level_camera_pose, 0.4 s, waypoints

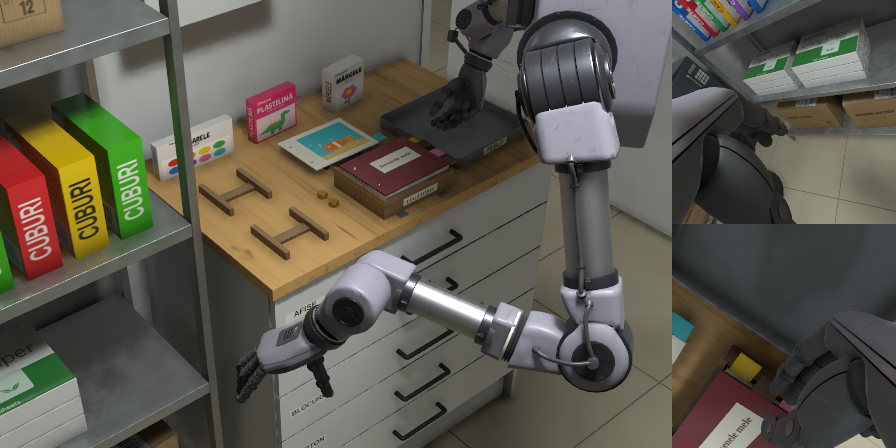R 221 1125 1932, -72 37 -59, 29 93 24, 19, tips 15 30 124, 22 64 125, 5 64 125, -11 40 66, -27 37 59. L -74 1060 1041, 0 100 0, 98 0 -19, 96, tips 15 12 123, 26 -105 124, 5 -106 125, -16 -106 122, -40 -102 103. Base. Camera 1239, 0 59 81, 100 0 0
R555781733428537441529593524019t500500500i500500500m500500500r500500500l500500500 L481765510500600500598500481096t500500500i500500500m500500500r500500500l500500500 B500500500

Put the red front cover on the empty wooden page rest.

R553792732436555446543583535019
